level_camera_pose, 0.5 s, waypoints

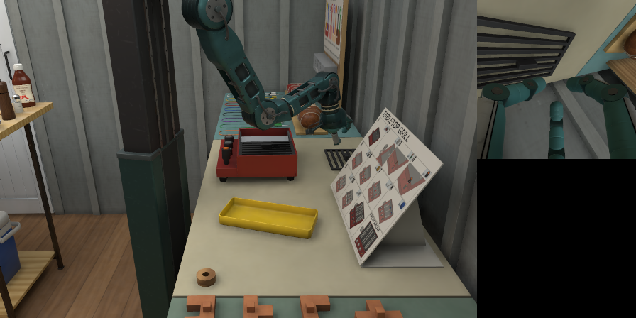R 346 521 1435, 34 71 62, 10 -68 73, 32, tips 0 -25 152, 21 12 152, -21 12 152. Base. Camera 627, -1 39 92, 100 3 0
R586630609534571562510432573032t500500500i500500500m500500500 B500500500

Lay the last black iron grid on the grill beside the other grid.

R590634610511584553456457579032i499500500
